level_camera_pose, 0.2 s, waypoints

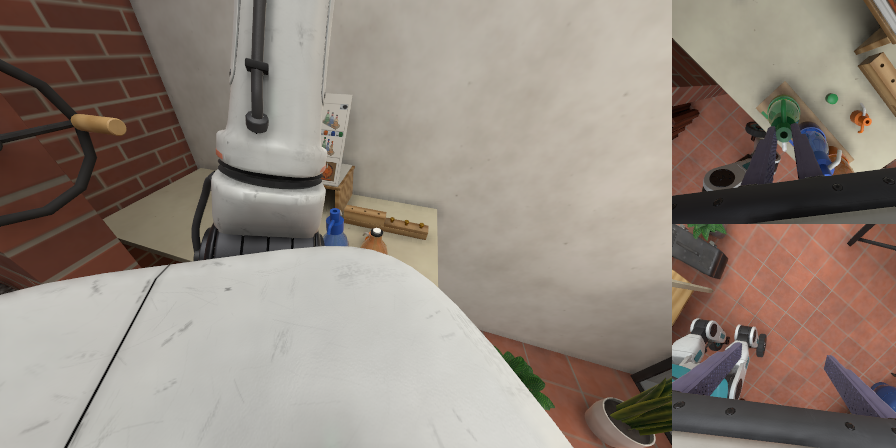R 257 234 -395, 0 100 0, 19 0 -98, 128. L -101 303 471, 0 100 0, 80 0 61, 23. Base. Head 79 38. Camera 532, 0 62 78, 100 0 0
R564559151500600500519500402128 L475576368500600500580500561023 B500500500 E500500

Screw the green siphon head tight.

L475576368500600500579500561036
